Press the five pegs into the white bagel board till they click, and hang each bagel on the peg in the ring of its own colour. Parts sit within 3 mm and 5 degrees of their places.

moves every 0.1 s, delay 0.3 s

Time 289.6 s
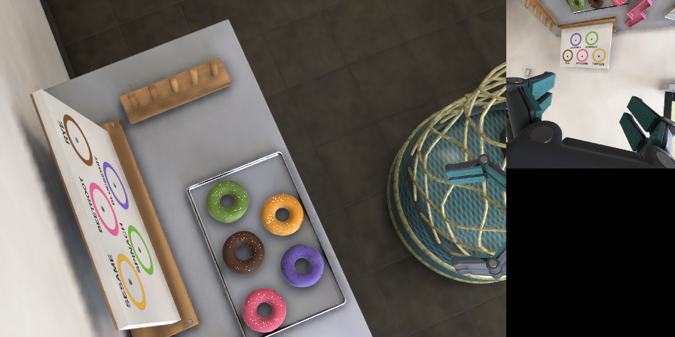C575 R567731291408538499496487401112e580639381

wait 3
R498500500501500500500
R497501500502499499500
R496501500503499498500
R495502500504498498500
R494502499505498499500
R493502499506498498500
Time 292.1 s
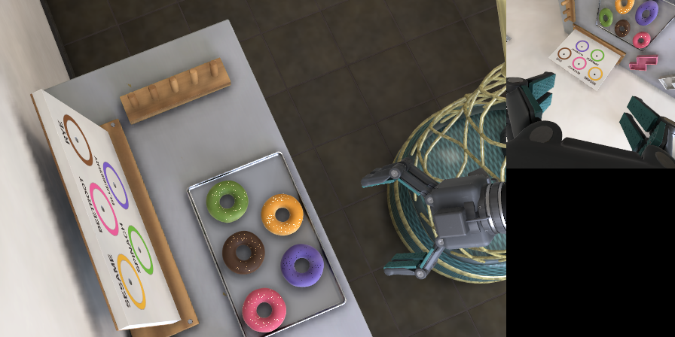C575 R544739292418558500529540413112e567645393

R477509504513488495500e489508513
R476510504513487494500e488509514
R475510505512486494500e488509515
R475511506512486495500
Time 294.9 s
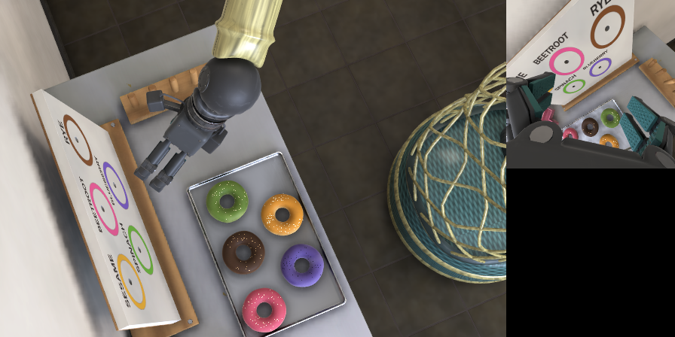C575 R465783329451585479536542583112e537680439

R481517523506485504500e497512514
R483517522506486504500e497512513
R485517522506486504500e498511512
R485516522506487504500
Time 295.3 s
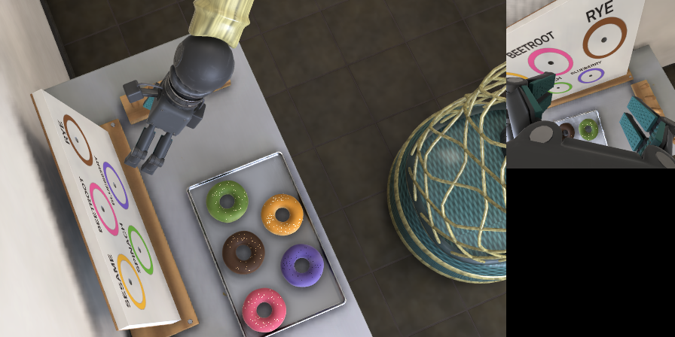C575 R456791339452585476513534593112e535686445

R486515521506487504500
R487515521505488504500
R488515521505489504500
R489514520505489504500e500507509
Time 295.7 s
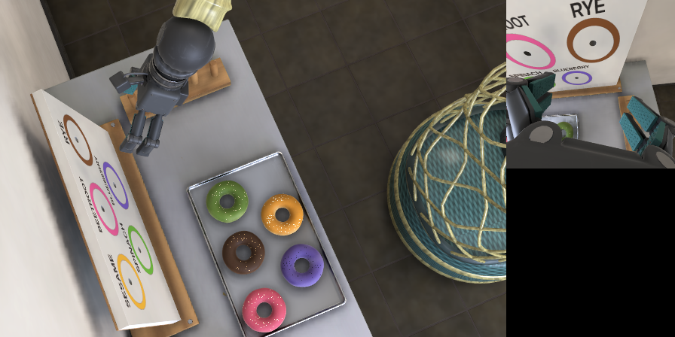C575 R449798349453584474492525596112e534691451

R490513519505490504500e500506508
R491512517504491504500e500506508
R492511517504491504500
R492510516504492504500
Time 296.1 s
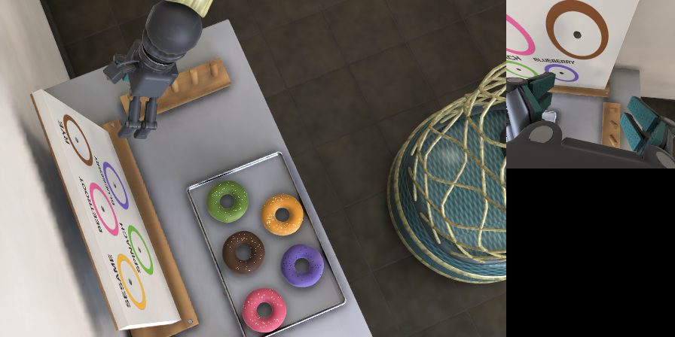C575 R444804357453584472476518595112e534695456

R493509515504493503500
R494509513504493503500
R495508512503494503500
R496507511503495502500
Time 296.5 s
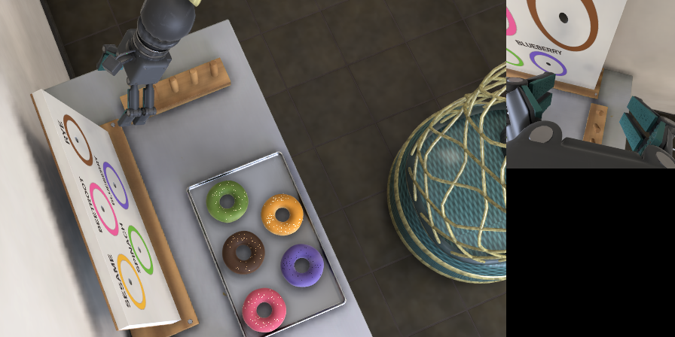C575 R440810365452583471461509591112e534698459

R497505509502496502500
R497504507502496502500
R498504506502497501500
R499503505501498501500
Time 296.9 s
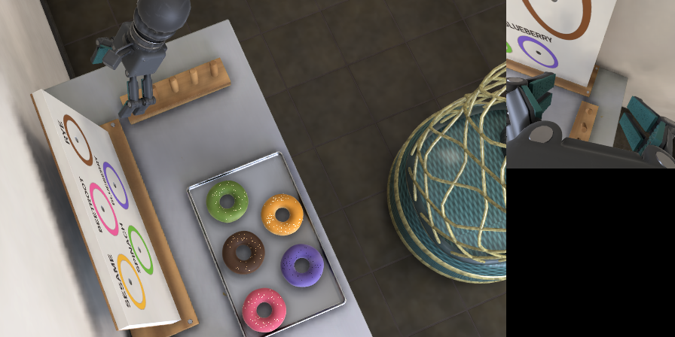C575 R438813371452583471453503588112e534701462

R499502503501498501500
hold
R500500500
hold
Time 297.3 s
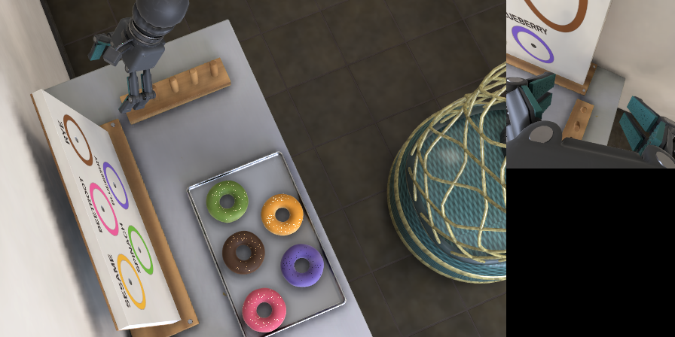C575 R437815373451582470449501586112e534702464

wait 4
R501499498
hold
hold
hold
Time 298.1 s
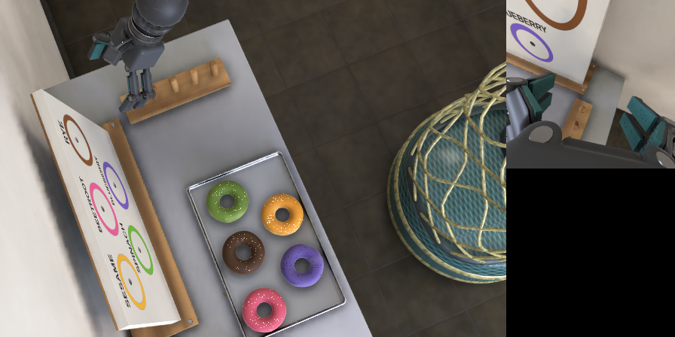C575 R437815374451582470448500585112e534703464

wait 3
R501506500500500500460
R501513501500500501460
R501517502500500501460
R501517501499500501460
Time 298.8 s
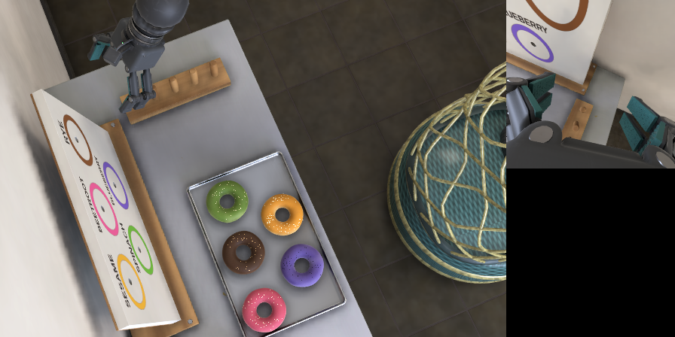C575 R437815373451582470448500585112e534703464

R501517501499500500460
R502517502500500500470
R502517502
R502519501500500501500
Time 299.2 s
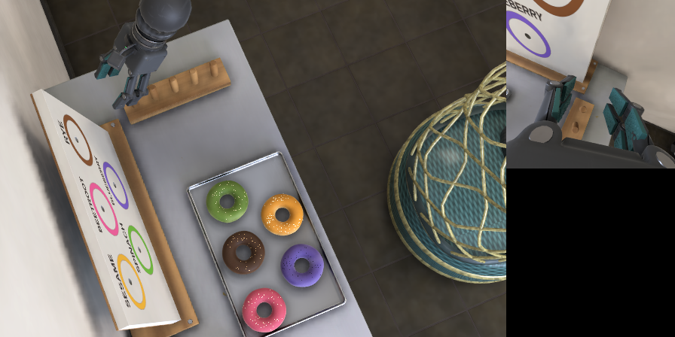C575 R437821374451582470448500585062e533705463

R501524500
R501528500
R500524500
R500517500
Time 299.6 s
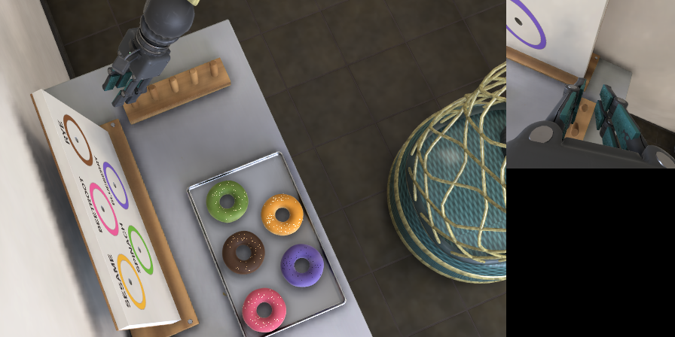C575 R437830375450581470448500585028e531709462

R501508500
R501502499
hold
R501500500500500500472
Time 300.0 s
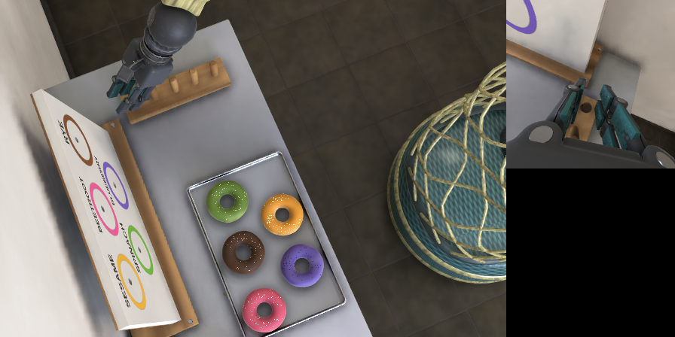C575 R437840375450581470448500585028e529716460

hold
hold
hold
hold
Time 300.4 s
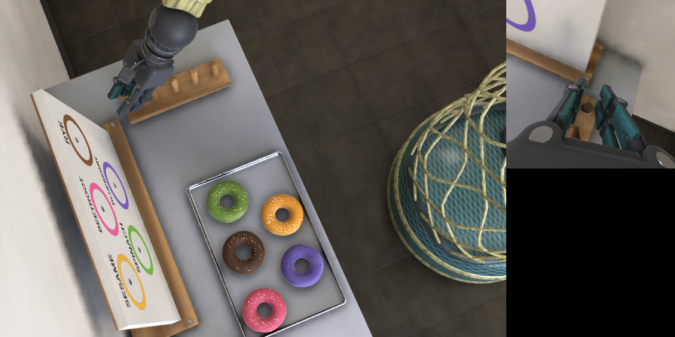C575 R437841375450581470448500585027e529717460

hold
R500489500e502495503
R500477499500499501500
R503466497503496503500
R505461495506492506500
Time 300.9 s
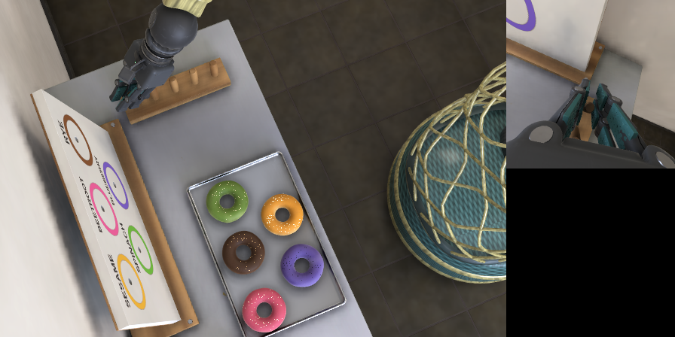C575 R438841375450581470448500585014e529717460

R508462491507488508500e509475504
R510467489508486509500e509480506
R513472488509486510500
R515474485509486511500
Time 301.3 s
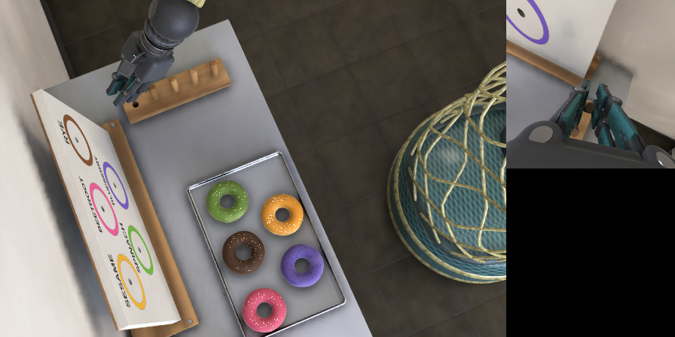C575 R438828374448580470443494582014e532708462

R517476482509485510500
R518477480509485510500
R520480479508486510500e504490501
R520482478508486510500e503493501
